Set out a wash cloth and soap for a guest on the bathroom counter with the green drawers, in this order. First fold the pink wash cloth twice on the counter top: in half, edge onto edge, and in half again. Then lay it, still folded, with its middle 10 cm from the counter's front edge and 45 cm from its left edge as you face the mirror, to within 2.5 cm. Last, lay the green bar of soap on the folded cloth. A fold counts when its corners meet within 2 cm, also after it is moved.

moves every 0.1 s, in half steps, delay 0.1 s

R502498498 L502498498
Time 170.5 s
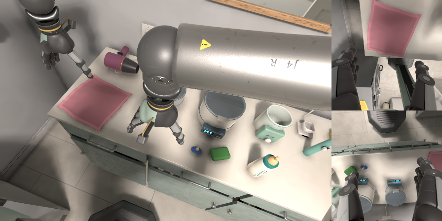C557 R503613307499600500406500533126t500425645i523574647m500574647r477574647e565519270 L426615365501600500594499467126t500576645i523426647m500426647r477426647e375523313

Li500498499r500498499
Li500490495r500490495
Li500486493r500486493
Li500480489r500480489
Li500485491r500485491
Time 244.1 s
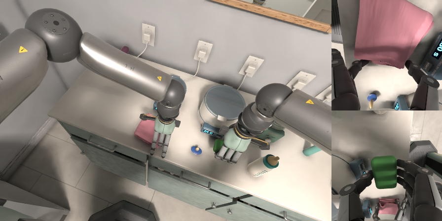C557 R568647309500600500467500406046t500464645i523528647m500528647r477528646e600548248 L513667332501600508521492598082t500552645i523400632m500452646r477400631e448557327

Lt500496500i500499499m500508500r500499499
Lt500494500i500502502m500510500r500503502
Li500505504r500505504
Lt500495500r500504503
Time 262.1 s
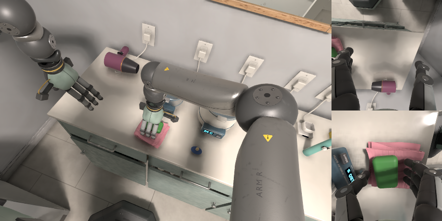C557 R501662339500600500467500406076t500452645i523546647m500546647r477546647e550560292 L430628346502599510406498533126t500576645i523421644m500416642r477410638e363537313

R503422494
R510412484e516442486
R520418473e521430479
R536430457e538434468
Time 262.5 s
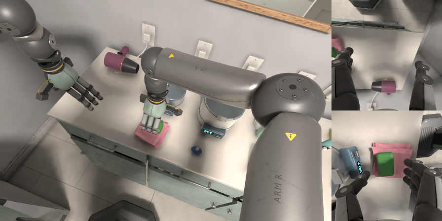C557 R503645336500600501467501406077t500452645i523546647m500546647r477546647e555548288 L430628345502599510406498533126t500576645i523421644m500416642r477410638e363537313

R548436441e555446460
R557440432498500500500e560442449
R559440429e559440441
R558440425e560452437
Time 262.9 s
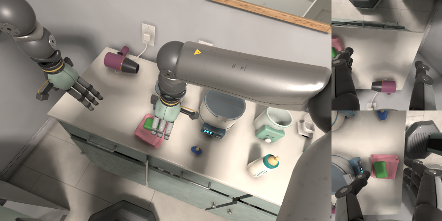C557 R513634324500600501467501406077t500452645i523546647m500546647r477546647e564538281 L430628346502599510406498533126t500576645i523421644m500416642r477410638e363537313

R550450435e555468442
R529472464
R509492489
hold
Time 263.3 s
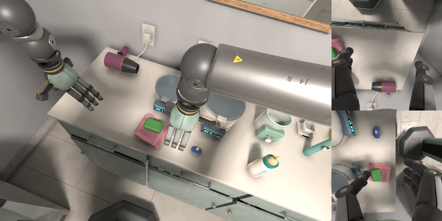C557 R522625314500600501467501406077t500452645i523546647m500546647r477546647e576530269 L430628345502599510406498533126t500576645i523421644m500416642r477410638e363538313

R500500500
hold
L501496496
hold
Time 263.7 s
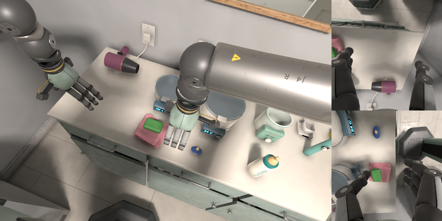C557 R522625314500600500467500406077t500452645i523546647m500546647r477546647e575530269 L430628346502599510406498533126t500576645i523421644m500416642r477410638e363537313

hold
hold
hold
hold
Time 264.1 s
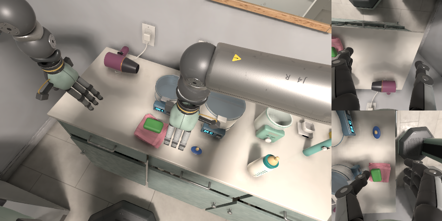C557 R522625314500600500467500406077t500452645i523546647m500546647r477546647e575530269 L430628346502599510406498533126t500576645i523421644m500416642r477410638e363537313

hold
hold
hold
hold
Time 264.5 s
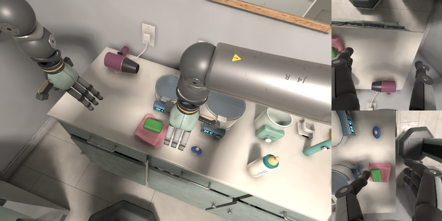C557 R522625314500600500467500406077t500452645i523546647m500546647r477546647e575530269 L430628346502599510406498533126t500576645i523421644m500416642r477410638e363537313

done
